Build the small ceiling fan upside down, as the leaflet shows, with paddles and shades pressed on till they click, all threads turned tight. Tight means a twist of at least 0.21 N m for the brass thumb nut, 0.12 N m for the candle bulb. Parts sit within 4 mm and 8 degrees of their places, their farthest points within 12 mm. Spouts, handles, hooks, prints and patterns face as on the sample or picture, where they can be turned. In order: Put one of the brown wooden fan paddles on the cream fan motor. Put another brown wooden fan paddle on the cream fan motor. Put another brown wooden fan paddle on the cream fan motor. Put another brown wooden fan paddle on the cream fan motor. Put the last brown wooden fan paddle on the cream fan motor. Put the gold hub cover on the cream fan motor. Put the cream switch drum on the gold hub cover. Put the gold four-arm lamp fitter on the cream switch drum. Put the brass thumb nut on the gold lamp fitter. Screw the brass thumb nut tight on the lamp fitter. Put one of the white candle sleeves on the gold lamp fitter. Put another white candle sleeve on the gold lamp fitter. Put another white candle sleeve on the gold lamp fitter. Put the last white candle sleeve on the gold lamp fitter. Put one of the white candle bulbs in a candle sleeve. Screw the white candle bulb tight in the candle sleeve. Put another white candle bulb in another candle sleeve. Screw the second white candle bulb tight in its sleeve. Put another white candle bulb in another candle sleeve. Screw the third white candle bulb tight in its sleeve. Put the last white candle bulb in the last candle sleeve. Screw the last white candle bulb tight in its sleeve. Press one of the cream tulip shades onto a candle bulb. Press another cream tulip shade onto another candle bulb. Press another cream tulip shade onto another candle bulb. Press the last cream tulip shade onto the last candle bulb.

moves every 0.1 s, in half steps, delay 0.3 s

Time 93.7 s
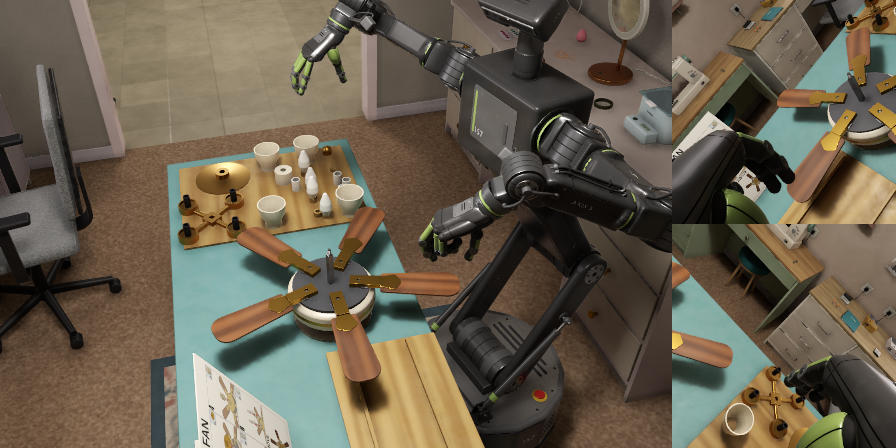C539 R484696629499600500411499454096t515488623i521606624m504606625r487607622l472604602e510686707 L550714490500600501599500488049t515485624i524422625m506421626r491460566l478461560e640695487

B499496514
hold
hold
hold
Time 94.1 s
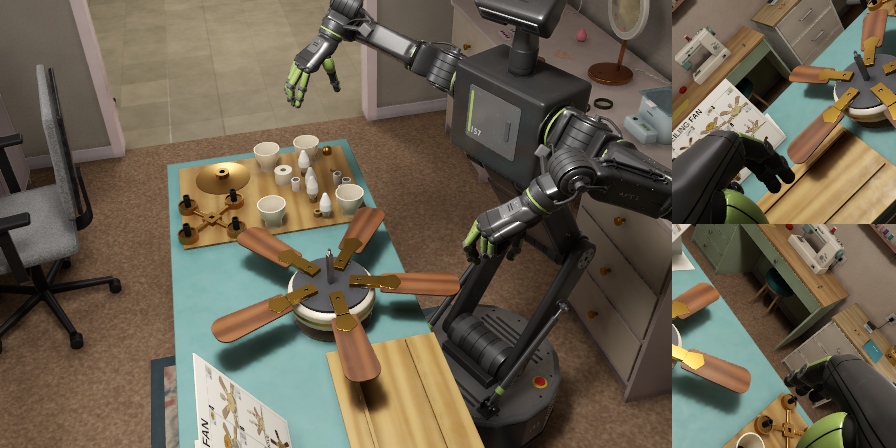C539 R482696618499600499419499442096t515488623i521606624m504606625r487607622l472604602e497687699 L567713489500600501600500502049t515485624i524422625m506421626r491460566l478461560e657695499

hold
hold
hold
hold
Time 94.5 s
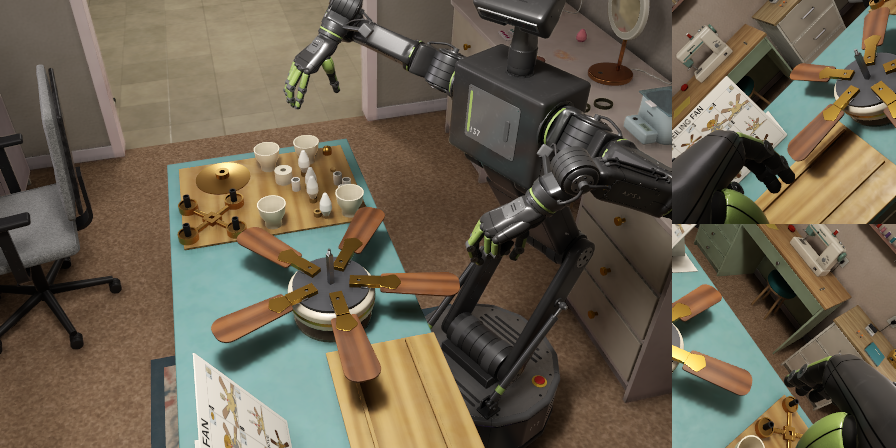C539 R482696617499600500419499441096t515488623i521606624m504606625r487607622l472604602e496687699 L568714488500600501600500503049t515485624i524422625m506421626r491460566l478461560e657695499

hold
hold
hold
hold
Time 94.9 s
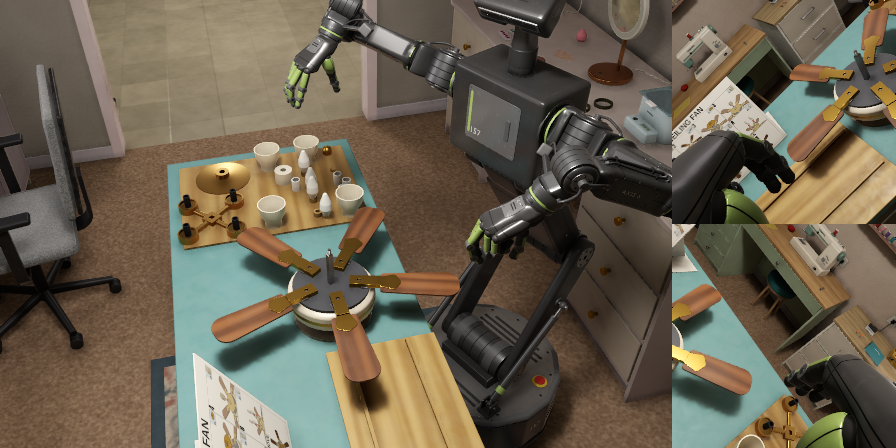C539 R482696617499600499419499441096t515488623i521606624m504606625r487607622l472604602e497687699 L568713489500600501600500502049t515485624i524422625m506421626r491460566l478461560e657695499

Ri501500500m501500500r500484501l500495502
Ri502500500r500456492l502471507
Ri502500500m502500500r502439465l506443491
Rr503454448l507443463
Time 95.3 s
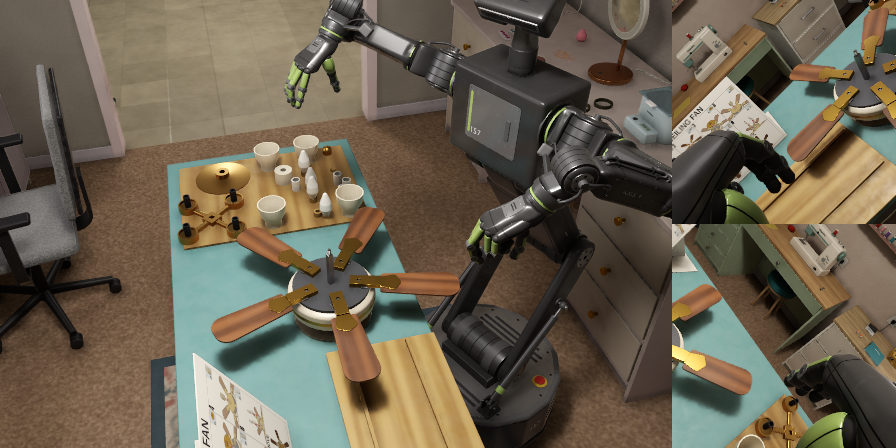C539 R482696617499600499419499441096t515488623i521606624m504606625r487603622l472603603e497687699 L568713489500600501600500502049t515485624i524422625m506421626r491460566l478461560e657695499

Rl504469455
Rl501493468
Rl500500490
Rr500501496l501500495
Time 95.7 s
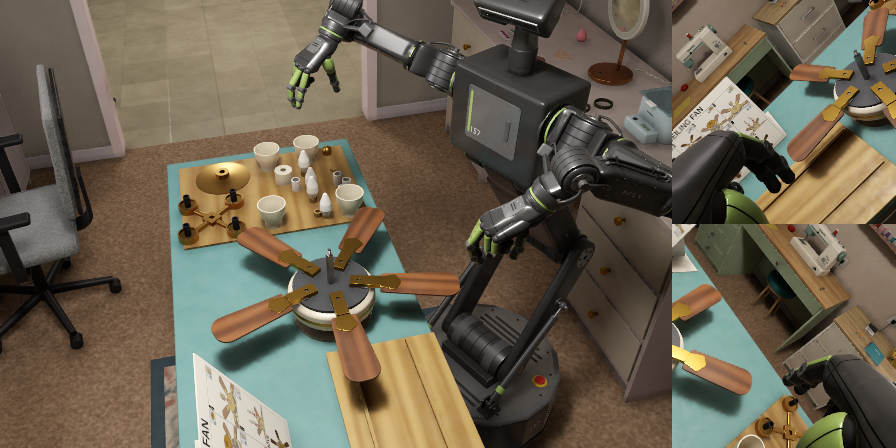C539 R482696617499600499419499441096t515488623i523606624m506606625r490540579l479539581e497687699 L568713489500600501600500502049t515485624i524422625m506421626r491460566l478461560e657695499

R496504500498500498500r500501496
R496506496494502495500l500500499
R499510490491502489500l500501500
R502512484486504482500
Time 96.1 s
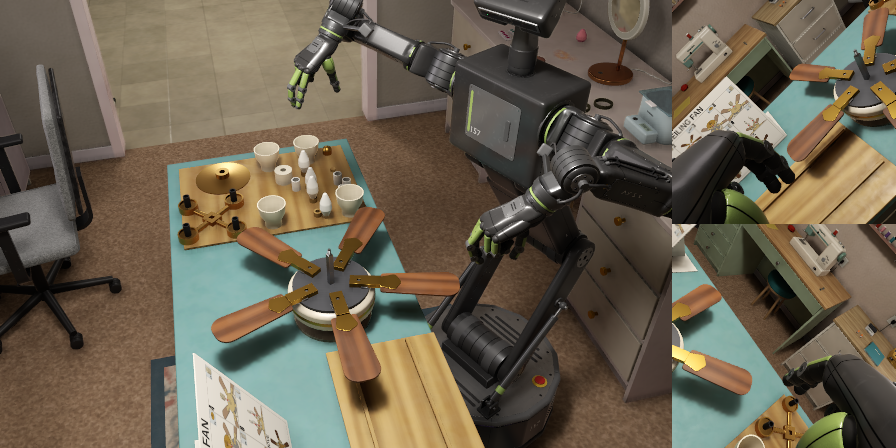C539 R482696617500600499419499441096t515488623i523606624m506606625r490540567l479539560e497687699 L568713489500600501600500502049t515485624i524422625m506421626r491460566l478461560e657695499

R502512478479506475500
R505512472473508469500
R506510468468512462500
R504506464463516454500l500499500
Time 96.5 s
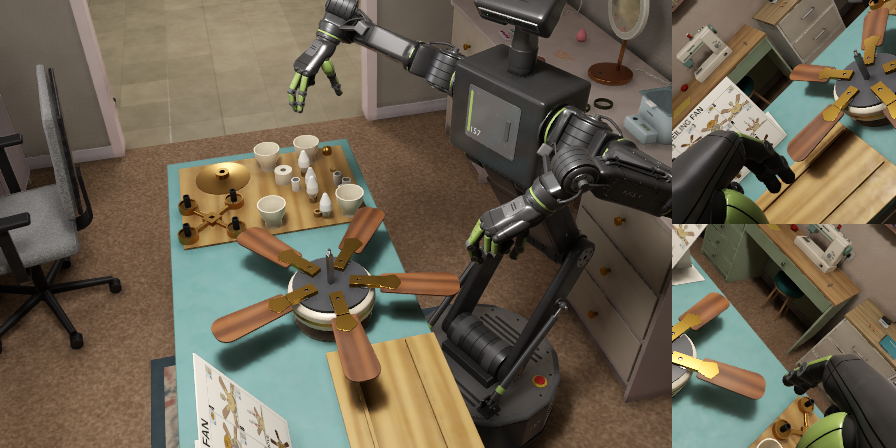C539 R484698613512599488418503443096t515488623i523606624m506606625r490540566l479540560e497689700 L568713489500600501600500502049t515485624i524422625m506421626r491460566l478461560e657695499

R502498462458520447500
R496488463455524439500
R486480466451528432500
R473470471448534426500
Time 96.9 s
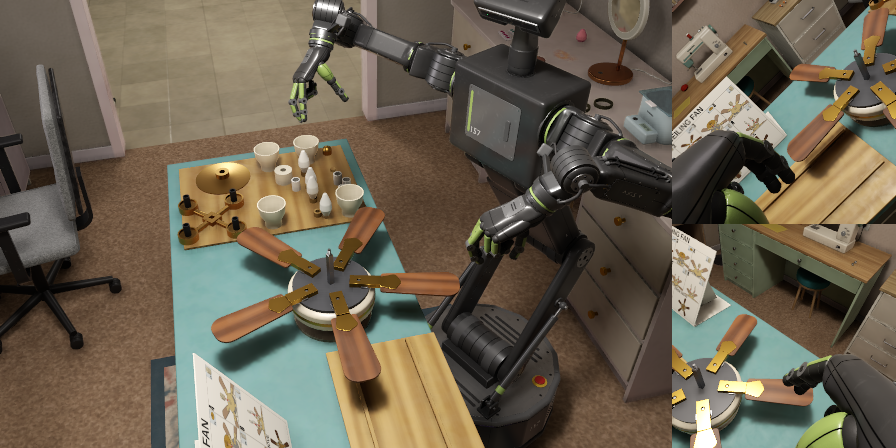C539 R486698606536586464415514449096t515488623i523606624m506606625r490540566l479539560e497692701 L568713489500600501600500502049t515485624i524422625m506421626r491460566l478461560e657695499

R454460479447540418500
R432454492446544411500
R408454510442548405500
R384456529439552401500
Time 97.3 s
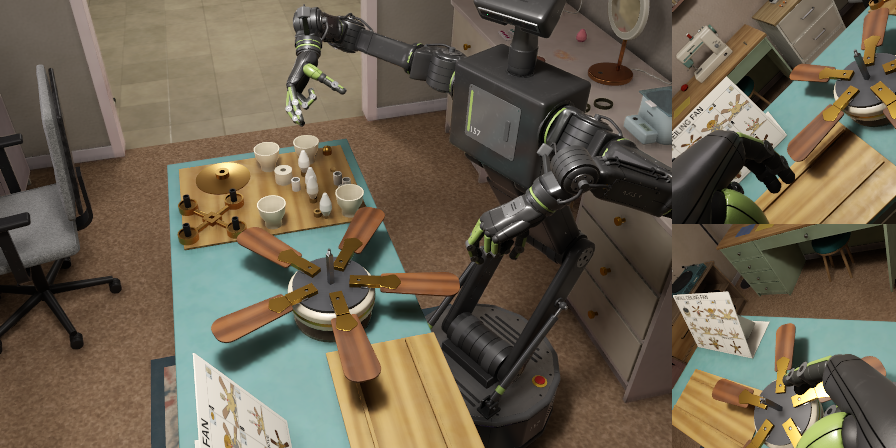C539 R482688597558531424421546459096t515488623i523606624m506606625r490540566l479539560e499700706 L568713489500600501600500502049t515485624i524422625m506421626r491460566l478461560e657695499

R359464555437554396500e521524531
R342480581433558396500
R329502609429560395500
R323522641425564397500
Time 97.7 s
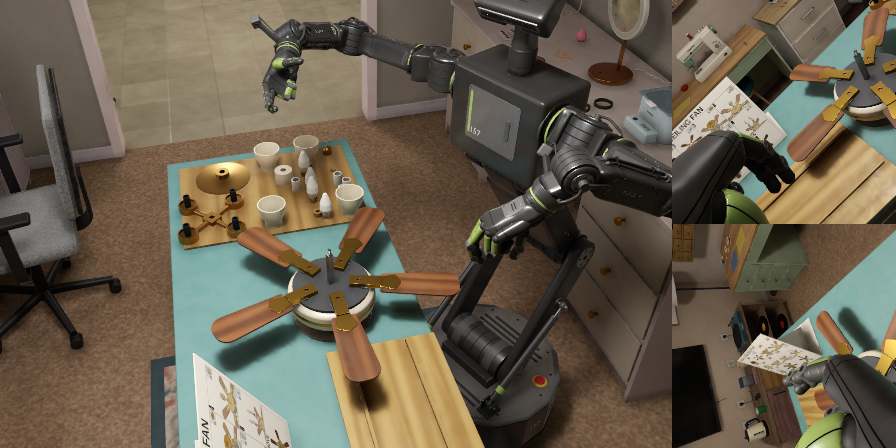C539 R457675602520459411453576454096t515488623i523606624m506606625r490540566l479539560e503705712 L568713489500600501600500503049t515485624i524422625m506421626r491460566l478461560e657695499

R330542666422566403500
R347554682416568410500
R366566692407570417500
R393582695404570427500
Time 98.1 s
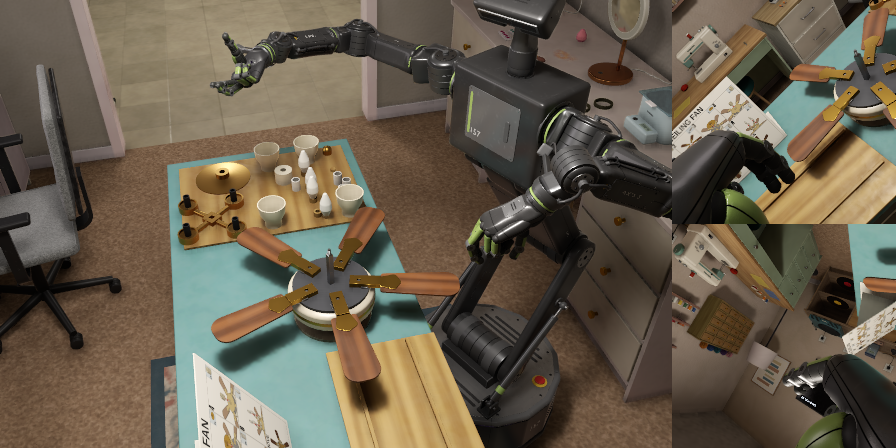C539 R418676633441434454483566427096t515488623i523606624m506606625r490540566l479539560e508707717 L568713489500600501600500502049t515485624i524422625m506421626r491460566l478461560e657695499

R420600696403572435500
R447606681402572441500
R465586615407560453500
R469544525421538469500
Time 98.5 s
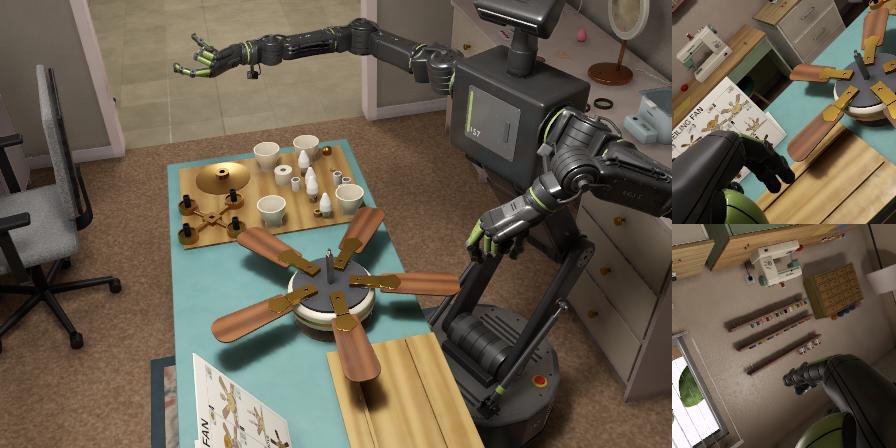C539 R393694678409476533463517409096t515488623i523606624m506606625r490540566l479539560e510707719 L568713489500600501600500502049t515485624i524422625m506421626r491460566l478461560e657695499

R470508460436518479500
R475490437444510482500e464496460
R481482433449506484500e466486462
R485478434453506485500e470482462
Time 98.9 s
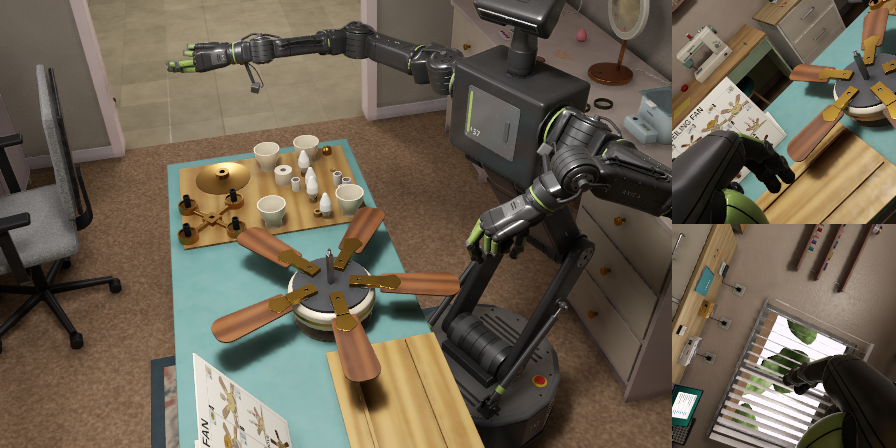C539 R388707693423525559437482425096t515488623i523606624m506606625r490540566l479539560e507708716 L568713489500600501600500502049t515485624i524422625m506421626r491460566l478461560e657695499

R493496451447512474500e476480465 Le508504503
R505538489438524461500e487486476
R515576526437536453500e497496494
R526590541443542451500e502500502
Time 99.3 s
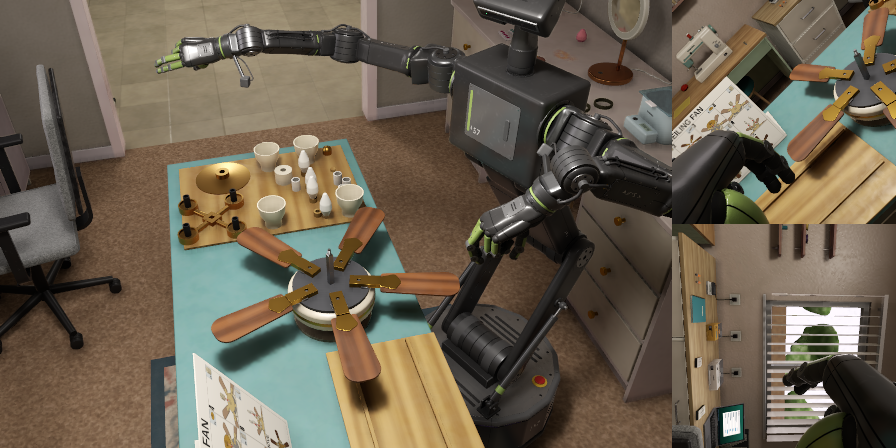C539 R385705677434561545427463442096t515488623i523606624m506606625r490540566l479539560e497706704 L568713489500600501600500502049t515485624i524422625m506421626r491460566l478461560e658695499

R532584538449540456500e503500508
R531572528458536461500e505502511
R530556521466532466500e505502509
R526544515471526471500e505500509
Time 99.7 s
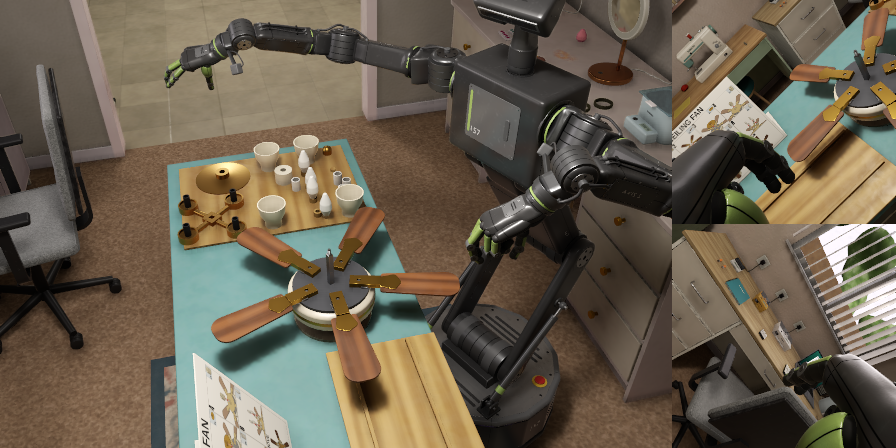C539 R392721682467591526407473477096t515488623i523606624m506606625r490540566l479539560e496705702 L568713489500600501600500502049t515485624i524422626m506421626r491460566l478461560e658695499

R519534510478520477500
R513526506484514484500
R506516503491510491500
R500508504496504496500
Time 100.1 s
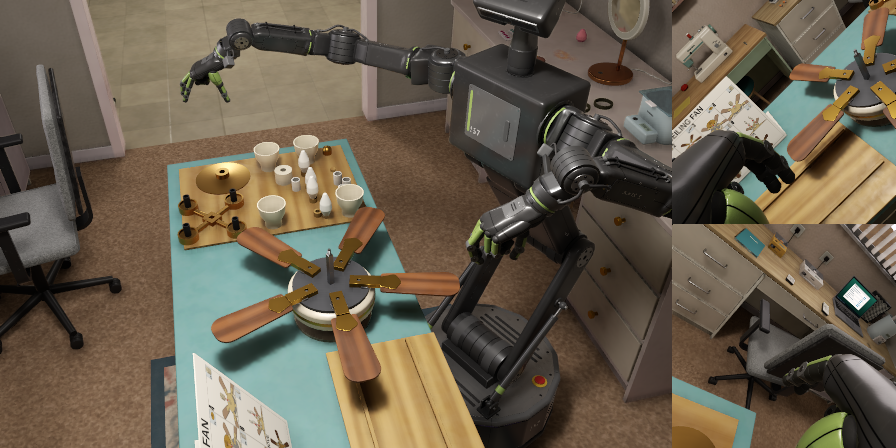C539 R400733685495600504400495504096t515488623i523606624m506606625r490540566l479539560e496706702 L568713489500600501600500503049t515485624i524422625m506421626r491460566l478461560e658695499

hold
hold
hold
hold
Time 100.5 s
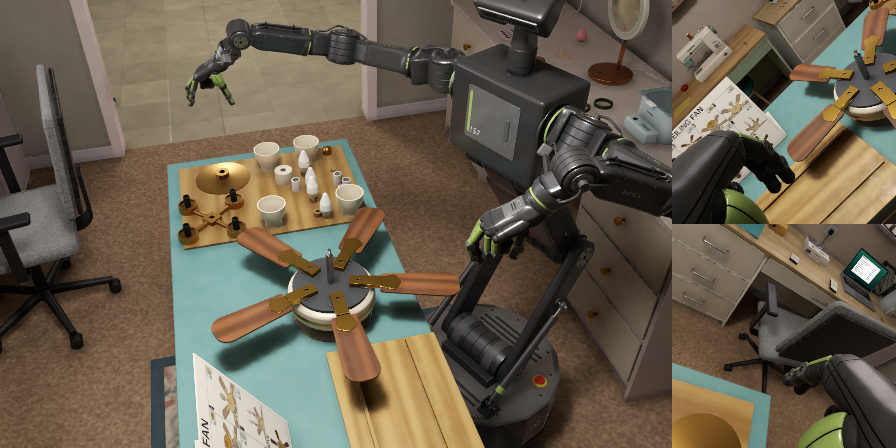C539 R402734685500600500400500509096t515488623i523606624m506606625r490540566l479539560e496706702 L568713489500600501600500502049t515485624i524422625m506421626r491460566l478461560e658695499

hold
R490508501
hold
R492506501
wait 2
R496526500t500505501i500492501m500494500
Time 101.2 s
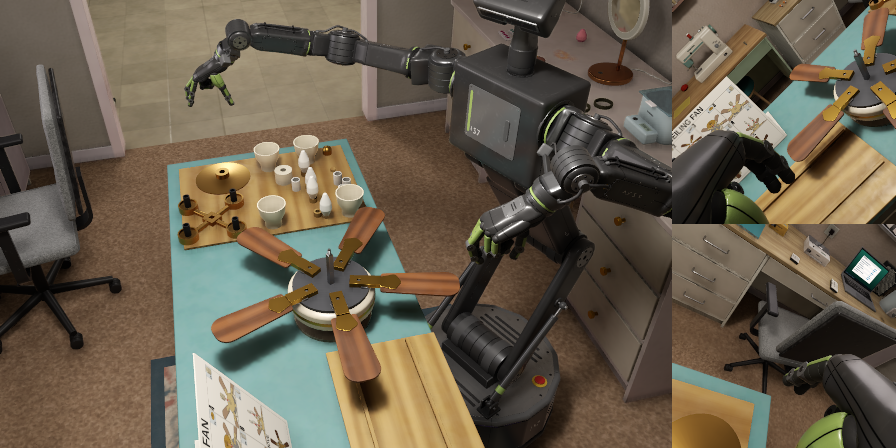C539 R402735685500600500400500509096t515488623i523606624m506606625r490540566l479539560e495706701 L568713489500600501600500502049t515485624i524422625m506421626r491460566l478461560e658695499

R494550499t500512501i500485501m500488500
R494574501t500513501i500486501m500488500
R494590503t500513500i501489500m500488500
R496600502t500505500i501496500m500490500
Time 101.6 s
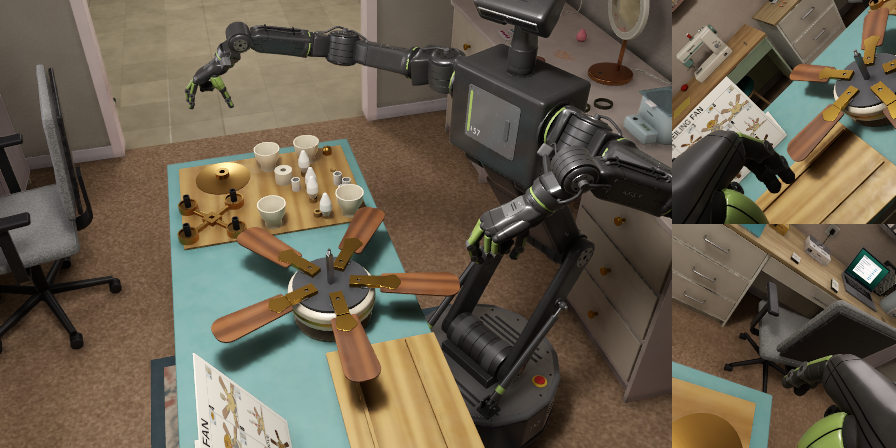C539 R402740685500600500400500509090t515494624i523597626m506600625r490540566l479539560e496708702 L568713489500600501600500502049t515485624i524422625m506421626r491460566l478461560e658695499

R496602500t500506500i500497500m500495500
R494602499t500505500
R494600501t500518499i499492500m500494499r500500498l500501498
R496596502t500506500i500497500m500496500r500500499l500500499e506514503
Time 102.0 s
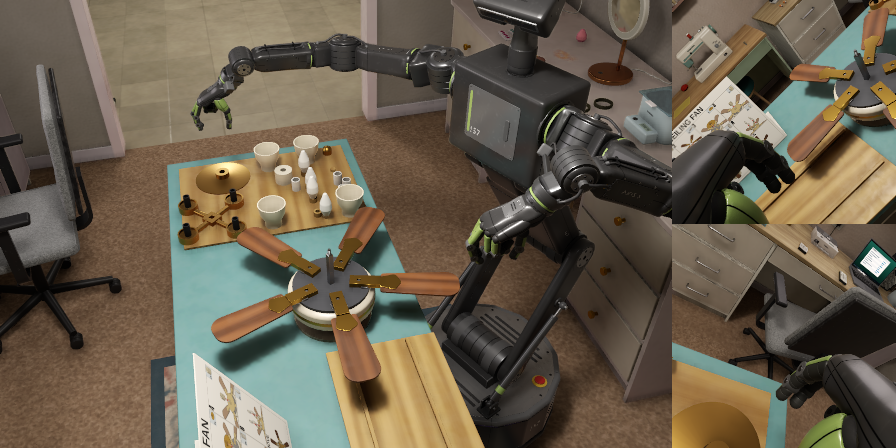C539 R401757685500600500400500509068t515504624i524587626m506587625r490540566l479539560e497712704 L568713489500600501600500502049t515485624i524422625m506421626r491460566l478461560e658695499

R496588502500500502500t500497500i500501500m500499500r500500501l501500500
R494566501r500500501l500500501
R494544501m500502500
R494524501
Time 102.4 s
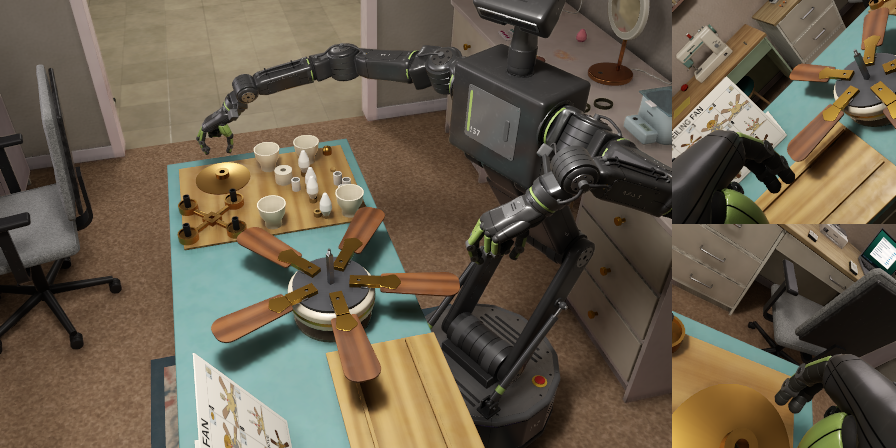C539 R401777685500600500400500508052t515516624i523582626m506583625r490540565l479539559e497718702 L568714489500600501600500503049t515485624i524422625m506421626r491460566l478461560e658695499

hold
hold
hold
R494520501
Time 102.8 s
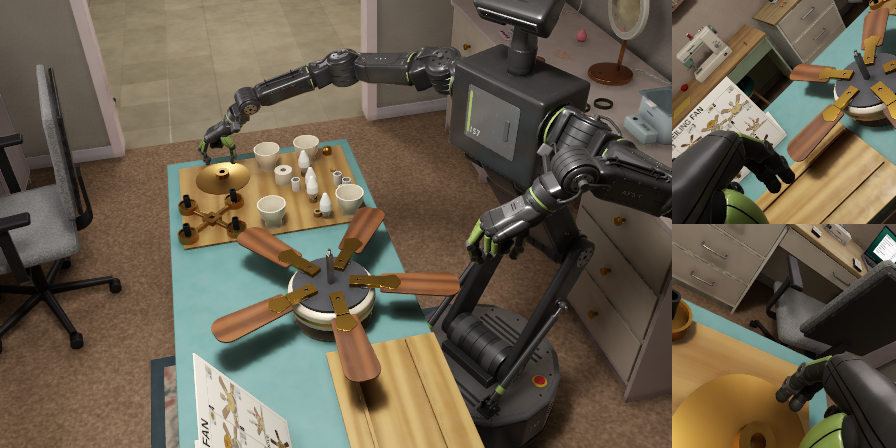C539 R401785685499600500400499509061t515509624i523585626m506585625r490540566l478539560e496721700 L568713489500600501600500502049t515485624i524422625m506421626r491460566l478461560e658695499

R494538501
R494546501
R492544503
R492538501
R494528501
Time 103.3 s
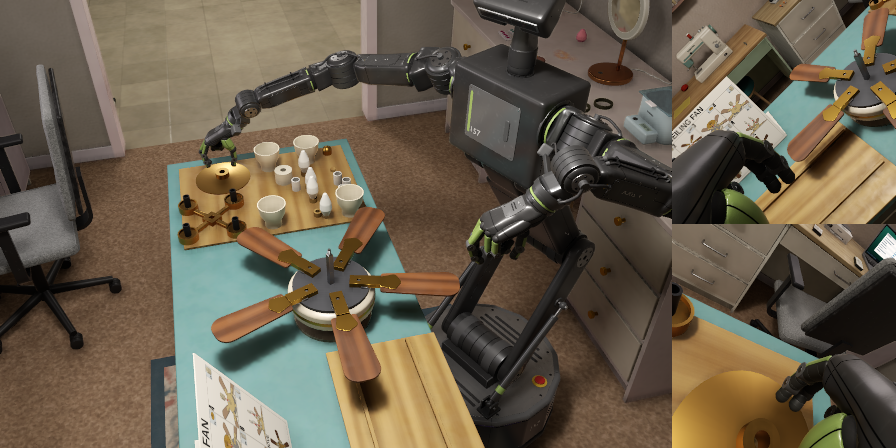C539 R401788685499600500400499509061t515509624i523585626m506585625r490540566l478539560e496723699 L568713489500600501600500502049t515485624i524422625m506421626r491460566l478461560e658695499

R494516501
hold
hold
hold
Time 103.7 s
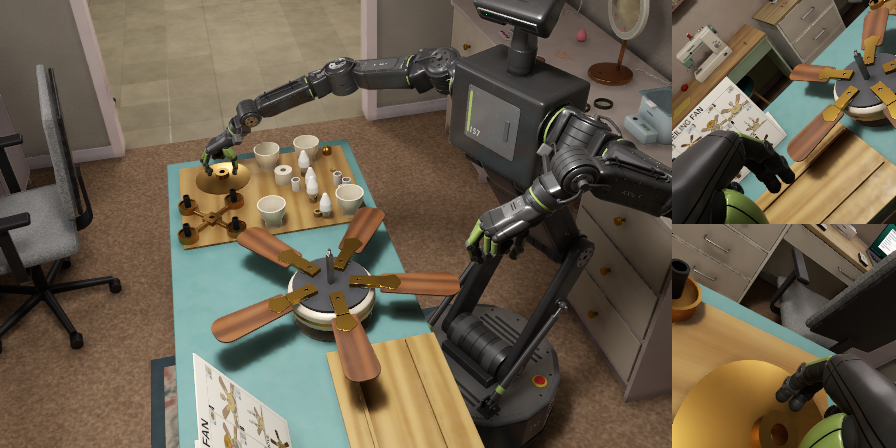C539 R401795685499600500400499508061t515509624i523585626m506585625r490540566l478539560e495726696 L568713489500600501600500502049t515485624i524422625m506421626r491460566l478461560e658695499

Rt500506500i500496500m500495500
hold
Ri500496500m500495500
Rt500504500i500496500m500495500
Rt500504500i500495500m500495500
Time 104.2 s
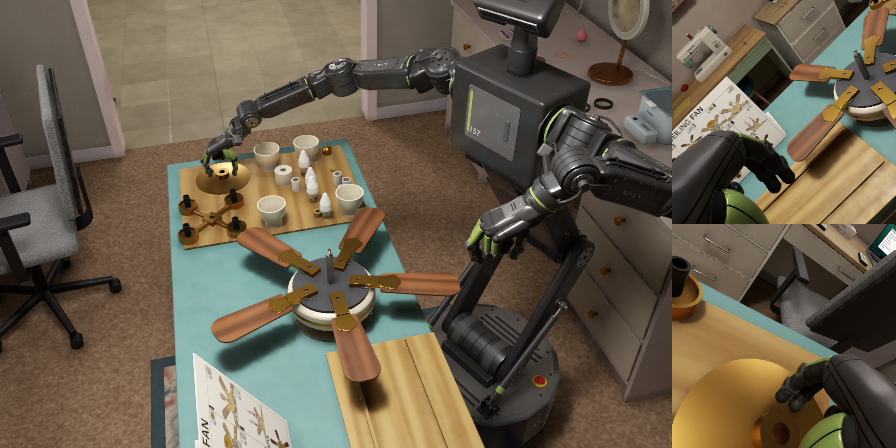C539 R401795685499600500400499509056t515512624i523583626m506583625r490540566l478539560e495726696 L568713489500600501600500503049t515485624i524422625m506421626r491460566l478461560e658695499

Ri500495500m500495500
Rt500504500i500494500m500495500
Rt500504500i500494500m500495500
Rt500504500i500494500m500495500
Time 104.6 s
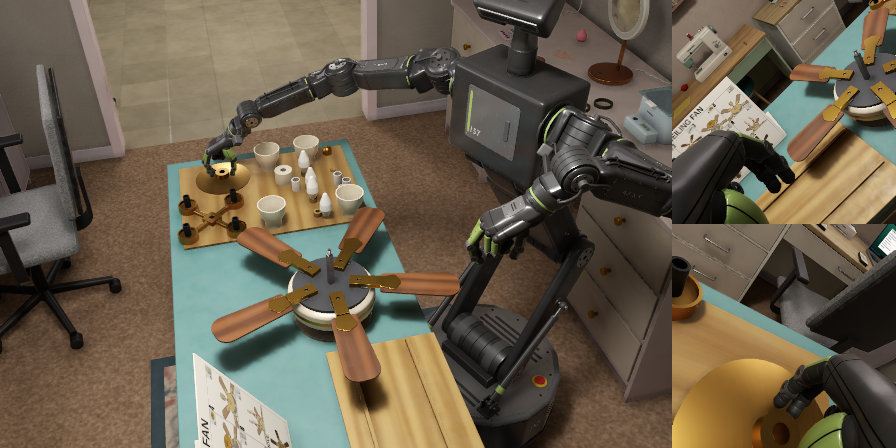C539 R401795685499600500400499509045t515517624i523578626m506576625r490540566l478539560e495726696 L568713489500600501600500502049t515485624i524422625m506421626r491460566l478461560e658695499

Rt500504500i500494500m500501500
Ri500497499m500498499
Rt501517496i499492497m500492497r500500498l501500498
Rt502523494i499489497m500489497r500500497
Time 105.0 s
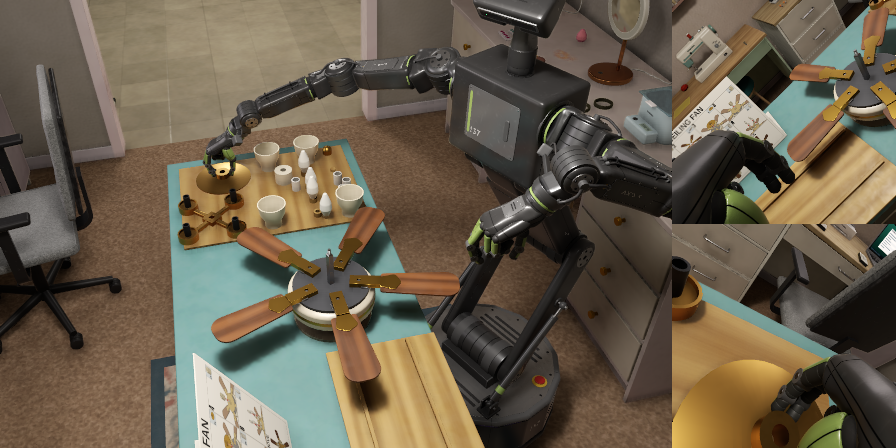C539 R401795685499600500400499509037t515520625i524571626m506572626r490540566l478539560e495726696 L568713489500600501600500502049t515485624i524422625m506421626r491460566l478461560e658695499

Rt501519495i499491498m500492498l501500497
R494492501t502521494i499489497m500490497r500500497
R494468499r500500497l501500497
R504444484t501520495r500500497
R519430460500496500500t502522494i498488497m500489496r500500497l500500498
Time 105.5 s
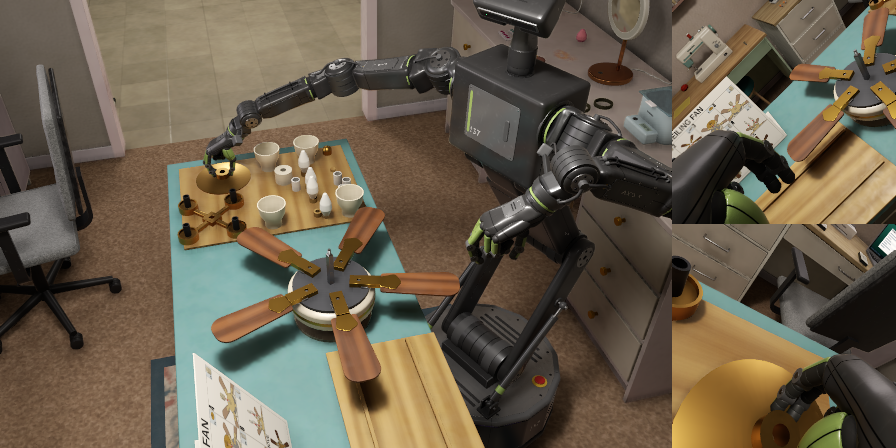C539 R401795685499600500400499509034t515522624i524570625m506572625r490540563l479539557e495726696 L568713489500600501600500502049t515485624i524422625m506421626r491460566l478461560e658695499

R533430439500494500500t502525493i498487497m499488496r500500497l500500498
R541440426498492500500t502528491i498486496m499486495l500501498
R545454419498492498500t503530490i498485496r499501498l500501498
R546462413500492498500
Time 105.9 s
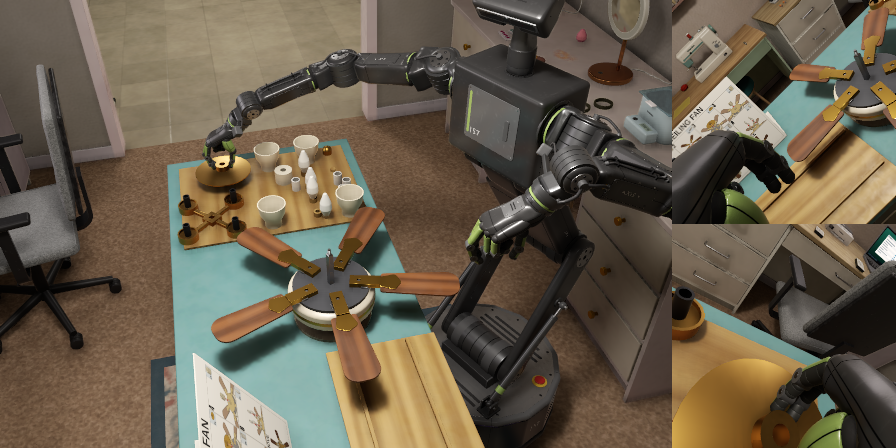C539 R404782679499600500400499507034t515522624i524570625m507571625r491540559l479539554e498719704 L568713489500600501600500502049t515485624i524422625m506421626r491460566l478461560e658695499

R546464411500492498500l500501499
R548466411498492498500r500501499
R550470411498490498500e494486495
R550472411500490500500
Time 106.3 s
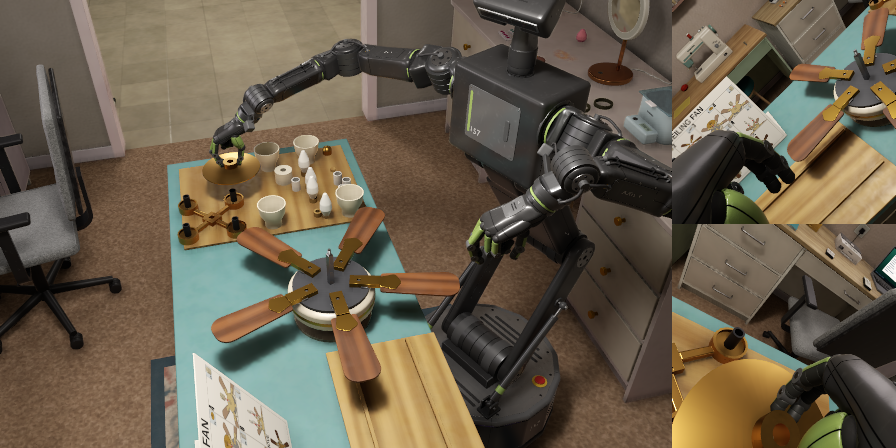C539 R414773664499600500400499502033t516522624i524570625m506571625r490541557l479540552e500716707 L568713489500600501600500502049t515485624i524422625m506421626r491460566l478461560e658695499

R551472409500492500500t502529491r500502499l500501499
R551474409500492498500
R551476409500490498500
R551476409498490498500
